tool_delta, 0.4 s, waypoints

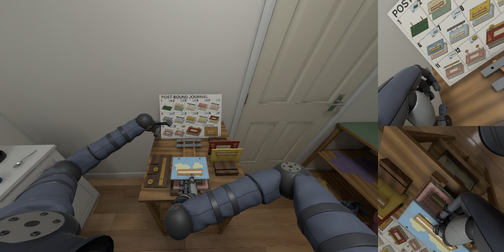R 13 505 274, 2 14 99, 18 97 -14, 0, tips 16 40 123, 21 54 126, 3 51 124, -12 49 121, -27 49 109. L -178 516 548, 0 100 5, 2 5 -100, 15, tips 17 -26 106, 17 -68 108, 6 -43 74, -10 -40 66, -21 -39 59. Base. Camera 632, 0 63 78, 100 0 0

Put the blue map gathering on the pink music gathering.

R500522503502497500500t503535480i497472485m502492496r500497499l500500500 L501500499500500500501t500500500i500500500m500500500r500500500l501500499 B500500499
